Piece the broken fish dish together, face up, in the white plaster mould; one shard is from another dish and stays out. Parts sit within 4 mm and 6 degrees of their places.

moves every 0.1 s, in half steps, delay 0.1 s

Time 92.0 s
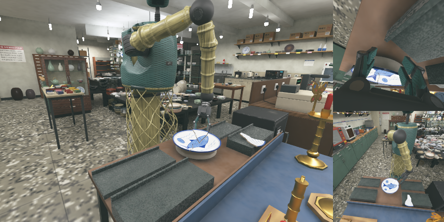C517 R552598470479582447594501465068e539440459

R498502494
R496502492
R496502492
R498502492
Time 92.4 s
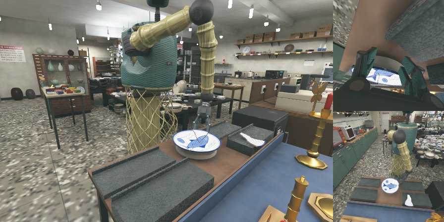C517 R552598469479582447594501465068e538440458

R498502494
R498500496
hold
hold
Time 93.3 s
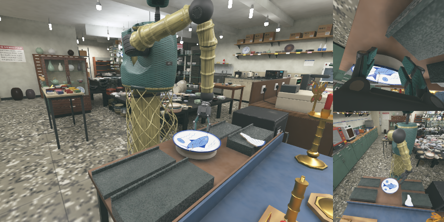C517 R552596469479582447594501465068e538439458

R488452520500496494500
R474448516500494490520
R458452508500494490500
R448458502498492490538
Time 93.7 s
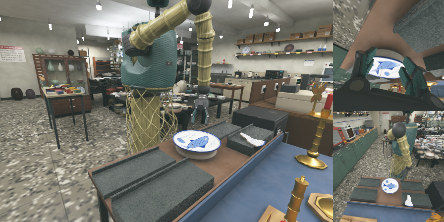C517 R548586473485583446595496468079e535429459

R446462500498492488500
R450464502500492488513
R454464504500494492500
R462466504500496494500
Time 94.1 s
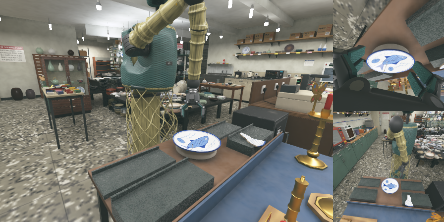C517 R537577473496583445596487474112e528419457

R476474504
R488484502
R494494502498500500500
hold
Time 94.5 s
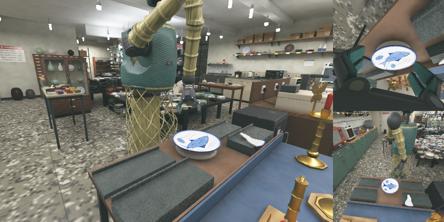C517 R532572474499583445596485475112e524414456

R500500500
hold
hold
hold
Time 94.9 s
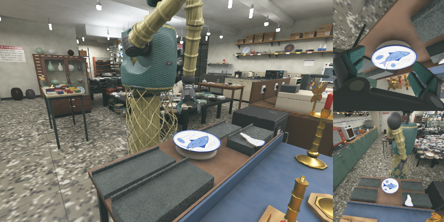C517 R532572474499583444596485475112e525414456

hold
hold
hold
hold
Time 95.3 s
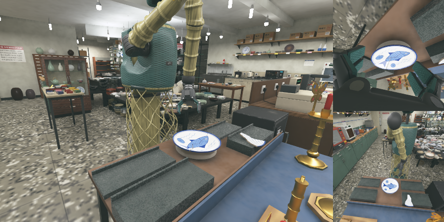C517 R532572474499583444596485475112e525414456

done
